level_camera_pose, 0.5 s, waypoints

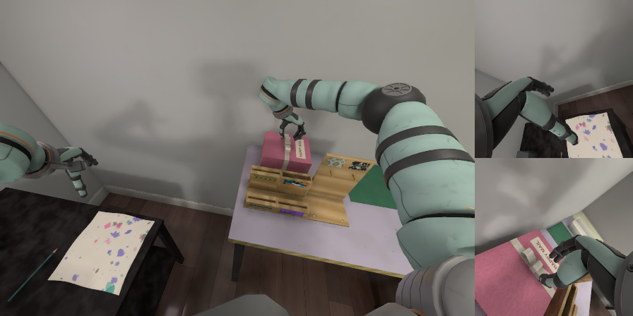R 211 415 520, 0 100 0, 100 0 1, 35, tips 13 16 104, 18 63 105, 4 64 105. L -351 364 272, 0 100 0, 31 0 -95, 81, tips 13 10 103, 18 -89 104, 3 -89 105. Base. Camera 577, 3 72 69, 100 -4 0
R553604380500600500600500501035t500500500i500500500m500500500 L412591318500600500531500405081t500500500i500500500m500500500 B500500500

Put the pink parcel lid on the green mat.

R554606383500600500598500482035i500501500
